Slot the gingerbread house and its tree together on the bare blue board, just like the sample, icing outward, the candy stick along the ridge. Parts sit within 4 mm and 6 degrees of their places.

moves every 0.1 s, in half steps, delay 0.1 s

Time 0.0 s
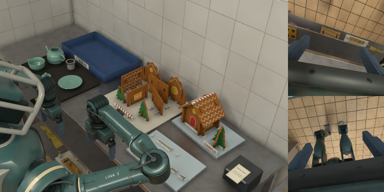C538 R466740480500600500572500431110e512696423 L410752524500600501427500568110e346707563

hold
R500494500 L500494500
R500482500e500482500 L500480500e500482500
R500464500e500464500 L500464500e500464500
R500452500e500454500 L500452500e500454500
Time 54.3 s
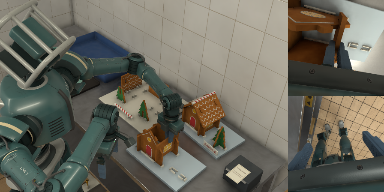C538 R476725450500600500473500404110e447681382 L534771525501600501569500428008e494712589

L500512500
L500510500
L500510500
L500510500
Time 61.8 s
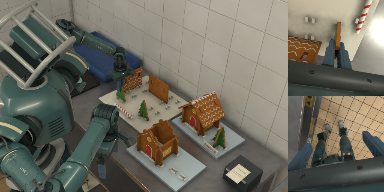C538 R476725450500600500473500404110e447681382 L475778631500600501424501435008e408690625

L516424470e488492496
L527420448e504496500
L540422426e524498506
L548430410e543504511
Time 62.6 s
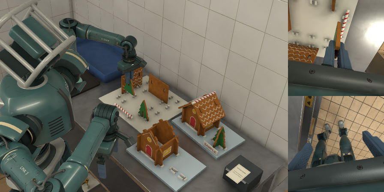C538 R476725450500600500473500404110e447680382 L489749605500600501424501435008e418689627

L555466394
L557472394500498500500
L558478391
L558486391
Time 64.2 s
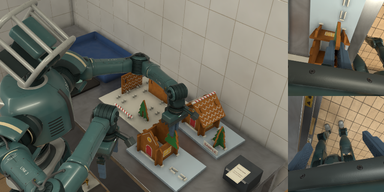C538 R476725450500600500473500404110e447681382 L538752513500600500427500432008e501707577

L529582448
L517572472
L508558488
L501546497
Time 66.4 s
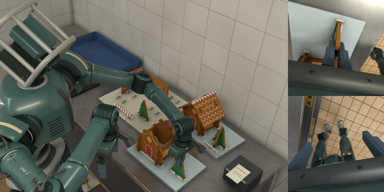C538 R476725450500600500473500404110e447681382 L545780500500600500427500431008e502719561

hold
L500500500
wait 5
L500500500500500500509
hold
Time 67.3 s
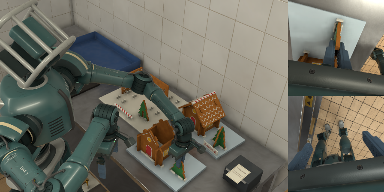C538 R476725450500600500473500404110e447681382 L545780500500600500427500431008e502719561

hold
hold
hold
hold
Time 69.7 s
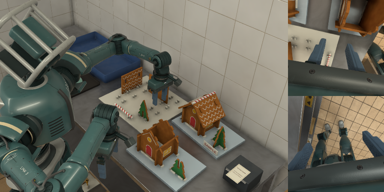C538 R476725450500600500473500404110e447681382 L522741560500600500425500433044e472700615

L459526613
L461546603
L467560590
L474566570
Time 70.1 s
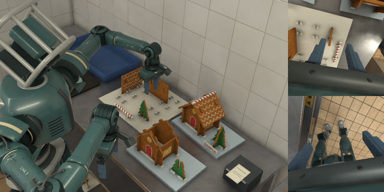C538 R476725450500600500473500404110e447681382 L513746584500600500425500434044e450696625

L482562552
L488548530
L495534515
L500518504
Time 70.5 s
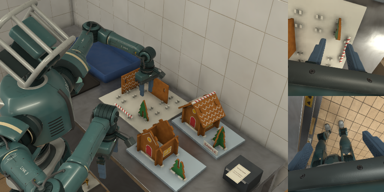C538 R476725450500600500473500404110e447681382 L509759596500600500425500434044e442693627

hold
hold
hold
L493510494500502500482
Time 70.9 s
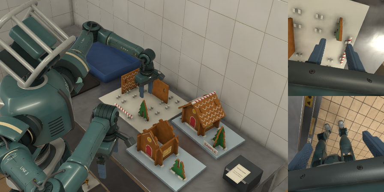C538 R476725450500600500473500404110e447681382 L509761597500600501425500434044e442693627

L487520490
L488532492
L493536494
L496538495
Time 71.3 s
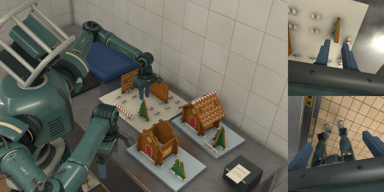C538 R476725450500600500473500404110e447681382 L507766595500600501424500435026e442692627

L499536498
L500530500
L500524500
L498514501
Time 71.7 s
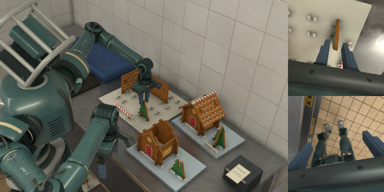C538 R476725450500600500473500404110e447681382 L507773595500600501424500435026e443693627

hold
hold
L500498500502500499482
hold
hold
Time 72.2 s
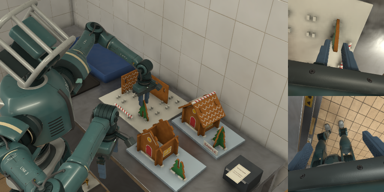C538 R476725450500600500473500404110e447681382 L506774595500600501424501435022e444694627

hold
hold
hold
L500490500
L500478500
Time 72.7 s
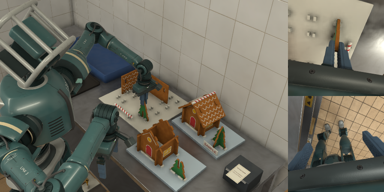C538 R476725450500600500473500404110e447681382 L506774595500600501424501435008e444694627

L500466500e489504504
L502456499e486506503
L512440493500496500500e501502497
L526428485501488502500
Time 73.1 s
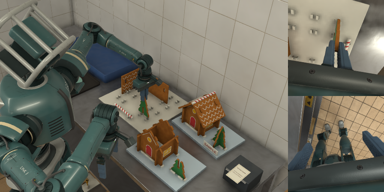C538 R476725450500600500473500404110e447681382 L507766595500600501424501435008e442694627

L550424469501474502500
L570426455500460500500
L583438444500454500500
L588450433500452500500
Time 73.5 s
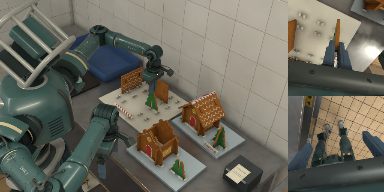C538 R476725450500600500473500404110e447681382 L518750587500600501441501420008e451696625

L589462422500450500500
L589472415500450500500e607512434
L582482407500450500500
L573484402502452499500
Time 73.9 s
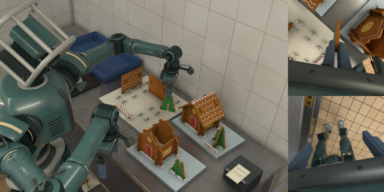C538 R476725450500600500473500404110e447681382 L537743570499600500473500404008e474701613

L563484398502452499500
L556480392499450498500
L544476388499450498500
L534472384499450498500
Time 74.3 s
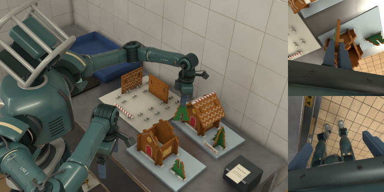C538 R476725450500600500473500404110e447681382 L550739548498600500509500400008e491701595

L518476383499452498500
L502482381500452500500
L485496381500450500500
L474510386500452500500
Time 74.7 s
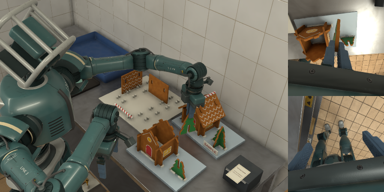C538 R476725450500600500473500404110e447681382 L553734523499600500544500410008e501699576

L464528398500458500500
L464536415499468498500
L471540443499480498500
L480540467
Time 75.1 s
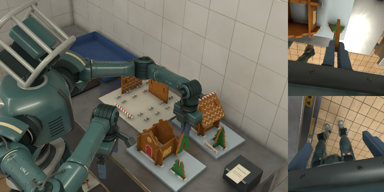C538 R476725450500600500473500404110e447681382 L546740503500600500566500425008e505702564

L492536484
L498528494
L500514500
hold
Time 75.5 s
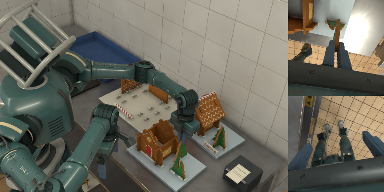C538 R476725450500600500473500404110e447681382 L544747499500600500568500426008e505706562

hold
hold
L500506500
L500512500
L500516500
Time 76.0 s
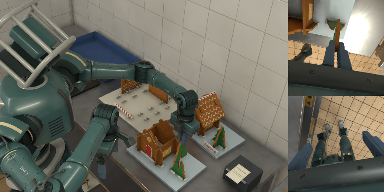C538 R476725450500600500473500404110e447681382 L544747500500600499568500426008e504706562

L500516500500498500500
L500520500
L500524500
L500530500
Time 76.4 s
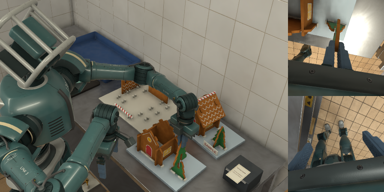C538 R476725450500600500473500404110e447681382 L544751500500600499568500427008e504708562

L500534500
L500532500
L500526500
L500516500
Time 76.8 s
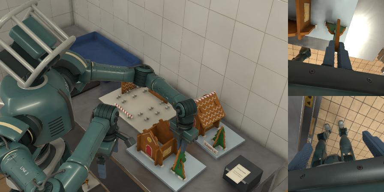C538 R476725450500600500473500404110e447681382 L544758500500600500568500427008e504711562

hold
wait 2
L500500500
L500504500
L500508500
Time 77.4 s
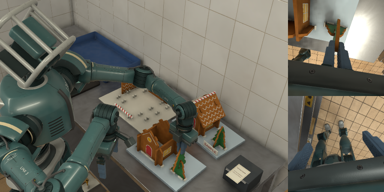C538 R476725450500600500473500404110e447681382 L544760500500600500568500427008e503712562

L500510500
L500512500
L500512500
L500512500
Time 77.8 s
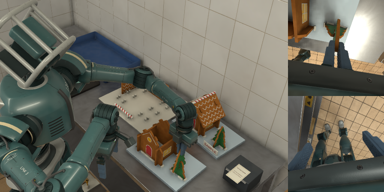C538 R476725450500600500473500404110e447681382 L544762500500600500568500427008e503713562

L500512500
L500512500
L500510500
L500510500
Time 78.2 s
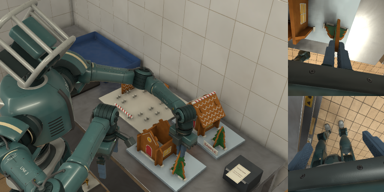C538 R476725450500600500473500404110e447681382 L544765500500600500568500427008e503714562

L500512500
L500512500
L500512500
L499512498
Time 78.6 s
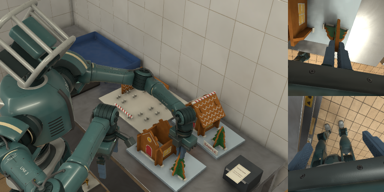C538 R476725450500600500473500404110e447681382 L544767500500600500568500427008e503715562

L499512498
L500512500
L501510502
L500510500
